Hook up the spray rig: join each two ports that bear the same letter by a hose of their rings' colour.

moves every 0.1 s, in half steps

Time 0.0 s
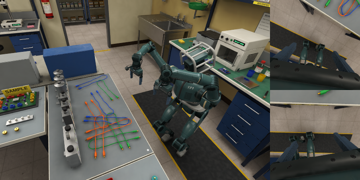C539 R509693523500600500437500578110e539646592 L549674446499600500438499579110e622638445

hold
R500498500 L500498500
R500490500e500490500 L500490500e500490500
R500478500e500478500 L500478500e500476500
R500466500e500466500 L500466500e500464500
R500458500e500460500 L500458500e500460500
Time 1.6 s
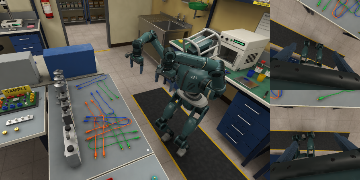C539 R509665523500600500437500578110e539619591 L549646446499600500438499579110e622612446

R500460500e500458500 L500460500e500458500
R500458500e500458500 L500458500e500458500
R500458500e500458500 L500458500e500458500
R500458500e500458500 L500458500e499458498
R500458500e500458500 L500458500e500458500
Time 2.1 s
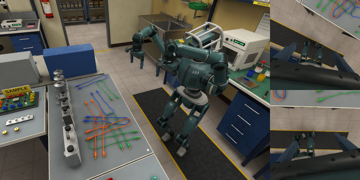C539 R509654523500600500437500578110e539608591 L549635446499600500438499579110e622601446

R500460500e498458501 L500460500e502458499
R500460500e498458501 L500460500e502456499
R500458500e500456500 L500458500e500456500
R500458500e500458500 L500458500e500458500
R500466500e499460503 L500466500e501458497
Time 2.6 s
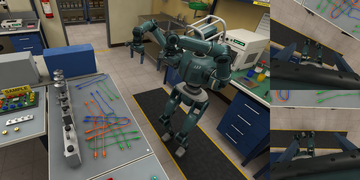C539 R509643523500600500437500578110e539597591 L549624446499600500438499579110e622590446

R500478500e497468503 L500478500e502466495
R500490500 L500490500e503482497
hold
hold
hold
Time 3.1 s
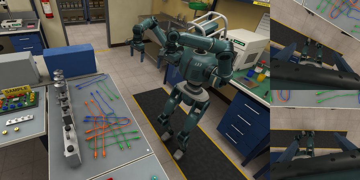C539 R509641523500600500437500578110e539593592 L549621446499600500438499579110e622585445

L500498500
R500498500
L497502503504498500500
L493506511510494503500
L489508517515492507500
L487510522520488508500
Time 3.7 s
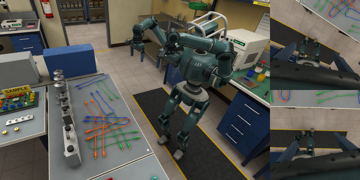C539 R509640523500600500437500578110e539593592 L548622448497600506436493576110e622586443

L483512530527484509500
L480512537533480509500
L478508544541474508500
L476500549550468507500
L476492551555464505500
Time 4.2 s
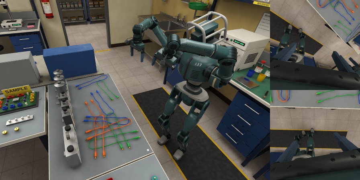C539 R509640523500600500437500578110e539593592 L543624458485592536423466555110e624590436

L475482554562460501500
L477468553570458493500
L477454547579454488500
L477442536585450482500
L479428523590450473500
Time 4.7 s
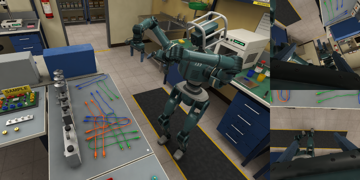C539 R509640523500600499437500578110e539593592 L536615471467555576410457492110e629597424

L481418505598452464500
L482414481603454456500e531550446
L482416458610456447500e535554444
L484420433616460440500e541556449
L486432411623466435500
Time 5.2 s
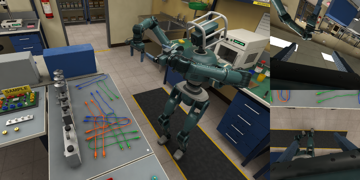C539 R509640523500600499437500578110e539593592 L532593464442495581422531446110e637609411

L488450387630472431500
L491474367634476429500
L497504358633478432500e557564464
L505532362625478435500e559564470
L512558372611476438500e557558477
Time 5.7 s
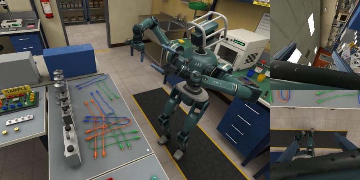C539 R509640523500600499437500578110e539593592 L531590431413467536473594520110e651624401

L521578388594474442500e556550484
L531594404578474446500e553546489
L540604423564476447500e551540494
L550606439548476446500e552534498
L560606454535480444500e545530501
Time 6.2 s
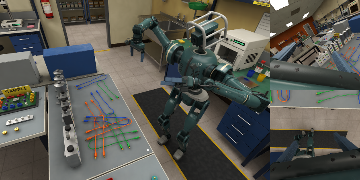C539 R509640523500600500437500578110e539593592 L540614407400503501503566575110e666636399

L567606469527484445500e544524503
L576604481520488446500e540522504
L584596490517492447500e541520506
L592590500514496446500e539518507
L596584507513498448500e540516509
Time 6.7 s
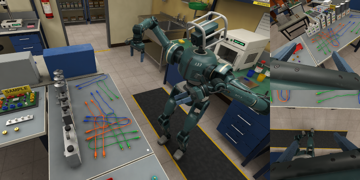C539 R509640523500600500437500578110e539593592 L561640403413549497521544587110e677642400

L597576515511500449500e535514508
L599566519510504452500e531508510
L599556521509506454500e531508510
L597548520508506457500e531508510
L593540521506506459500e527506509
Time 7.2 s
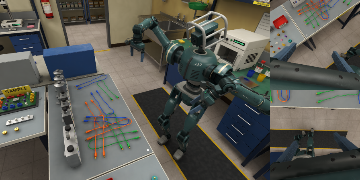C539 R509640523500600500437500578110e539593592 L586656408441580504538523590110e687645403

L587532521506508464500e522504509
L580526520505508466500
L573520518504508471500
L565516514504508475500
L555510512502506478500
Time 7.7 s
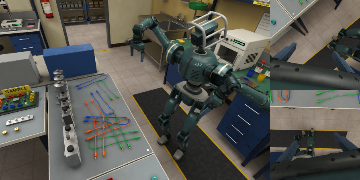C539 R509640523500600500437500578110e539593592 L607663413466593511548507587110e693645406

L547508511501504480500
L535506508501504485500
L525504506501504491500
L514502503502502495500
hold
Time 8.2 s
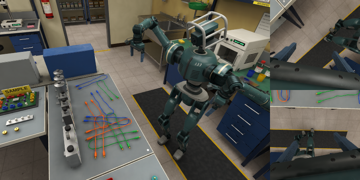C539 R509640523500600500437500578110e539593592 L616664415477596513552500586110e695645407

L500500500
hold
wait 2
R501500497497502499500
R502498495493506498500
R505496492487510499500e507500512
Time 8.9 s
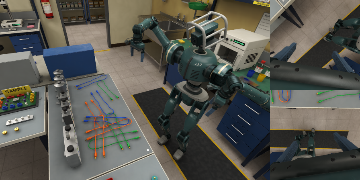C539 R509640522500600497439502579110e539593592 L616665415478596514552500586110e695645407

R508494486482516496500e511498517
R510490481476520494500e512500521
R511488477471524491500e514504527
R513482472466530489500e516506532
R516474468461536487500e518508536
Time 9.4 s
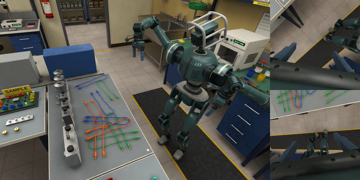C539 R512637517504597474456525586110e542594598 L616665415478596514552500586110e695645407

R517466464455540482500e519512540
R516456462451542476500e520516544
R512446464446546469500e521518546
R510434464441548462500e522522547
R507422468438550454500e522528549
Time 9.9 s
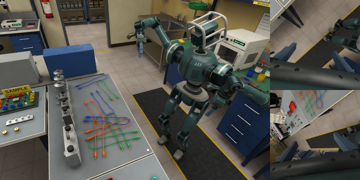C539 R516625507506573432502568573110e548598610 L616664415478596514552500586110e695645407

R501412474436550447500e520534548
R496402484432550438500e520538548
R489396498429548430500e518542549
R479394512427546423500e515548546
R468398524426542414500e511552541
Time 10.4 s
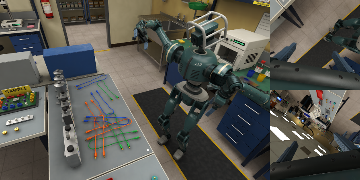C539 R514599505496519402568573511110e553608622 L616664415478596514552500586110e695645407

R461408538425536406500e507554536
R452422550424530402500e504556533
R447442558424524398500
R444468561425518395500
R440494558426514393500
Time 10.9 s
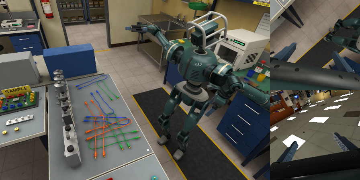C539 R502581518463471412593481468110e553622630 L616664415478596514552500586110e695645407

R443520553430512391500
R448544545434510390500
R454566536439508392500e478550499
R458584526444510395500e472546493
R464596518451512395500e465540485
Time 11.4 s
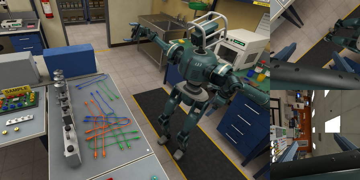C539 R489594529428481433527404499110e548636631 L616665415478596514552500586110e695645407

R474606512460514397500e465536485
R488610507468514401500e463530480
R503612501477514404500e461526474
R516608496488514409500
R530602495496512414500
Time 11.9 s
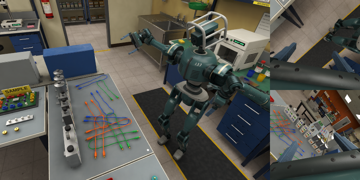C539 R486622530426532442445421527110e539643625 L616665415478596514552500586110e695645407

R542590497503510420500e462510467
R551576500509506426500e466504466
R559562504516504434500e469498467 Le497506497
R562550507519502442500e471494468
R562536511522500449500e474492471 Le497506499
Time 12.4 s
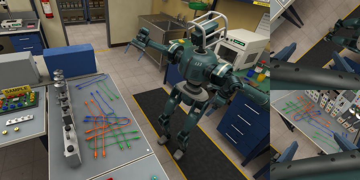C539 R500641531458576451409467527110e530644617 L616665415478597514552500586110e695646407

R561528514522498456500e477490472 Le500502500
R555518516522498462500e480492473
R547512519522498468500e483492476 Le498500501
R539506518521498475500e487490483
R532502516516498481500
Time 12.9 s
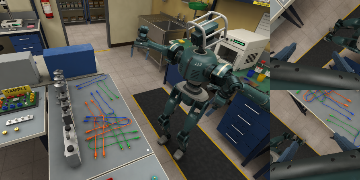C539 R513646535486593467402493521110e525641611 L616664415478596514552500586110e695646407

R526500514513498484500
R519500510511498490500
R511500507506498493500
R506498504
hold
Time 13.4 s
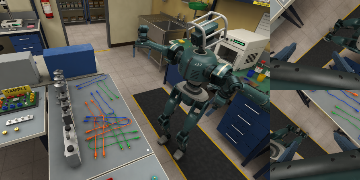C539 R518646537495597474402500519110e524640609 L616664415478596514552500586110e695646406

hold
hold
B503500499
B510499496
R497502499 B521498492
B533497487
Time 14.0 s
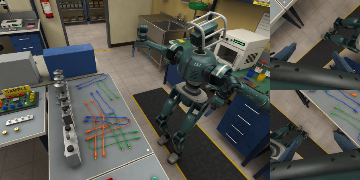C539 R515645537494596474402500520110e521640608 L612664413477596514553500585110e690646404

B543497483
B551496480
B557495477
B563494475
B567494473
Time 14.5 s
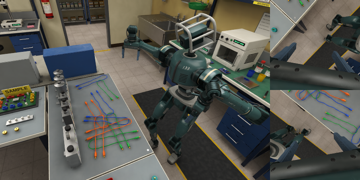C539 R493646531493596475404500528110e505640602 L580664400479596516559500581110e657646385

B569494473
B569494472
B568493473
B565494474
B560494476
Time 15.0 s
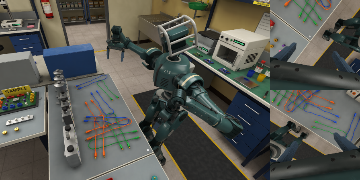C539 R463646526490597476407500537110e482640595 L536665387481597518567500575110e613646364

B553495478
B546496482
B537497486
B526498489
B515499493
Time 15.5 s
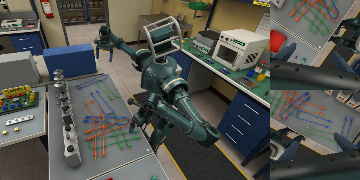C539 R443646524489597476410500543110e468640593 L508665381482597519571499570110e583646354

hold
hold
hold
hold
hold
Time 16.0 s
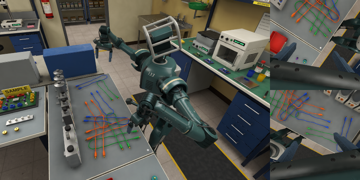C539 R443646524489597476410500543110e467640592 L507664381482596519571500570110e582646353

R497510486500502500460
R495522470498506501460
R491540446496510501460
R486554428494512502460
R483564413495514504460
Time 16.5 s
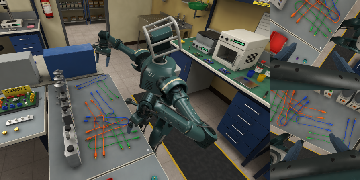C539 R441653514486596475413500549081e463642589 L507664381482596519571500570110e582646353

R483568406495516504460
R482570404495518504460
R482570404493518505464
R482570404493516505500
R482570404494516507500e457520430
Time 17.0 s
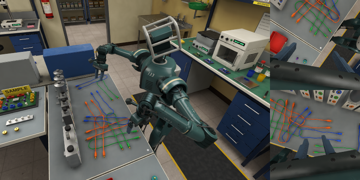C539 R436671489479594473421500561036e451646574 L507664381482597519571500570110e582646353

R481570403494518507500e461520423
R480570405494518507500
R480572405495516504500
R480572405496516506500
R480570405496518506500
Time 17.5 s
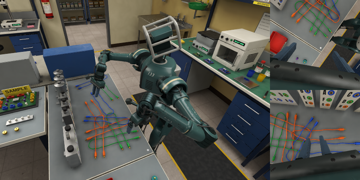C539 R431690464471592473431500573027e442654552 L507664381482597519571500570110e582646353

R480570405494518507500
R480570405494518507500
R480570405496516508500e500530406
R480570405496516508500
R478566406496518508500
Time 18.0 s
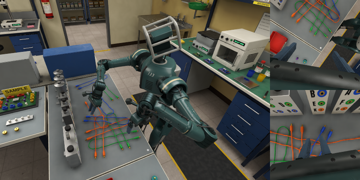C539 R427708439463589474443500582027e441663528 L507665381482597519571500570110e582646353

R480564411496518506500
R481558420496514506500
R487546441496510506500
R490528461498508505500
R494514483
